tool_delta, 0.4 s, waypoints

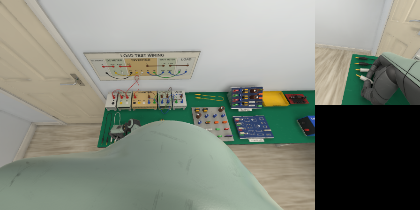R -330 1004 236, -20 91 -35, -93 -7 36, 0, tips 23 43 127, 25 66 129, 8 52 86, -14 49 76. Base. Head 15 61. Camera 1002, 0 88 48, 100 0 0

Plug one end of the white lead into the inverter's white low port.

R500500500500500500501t500508496i502491495m500500494r500500495 B500500500 E501500
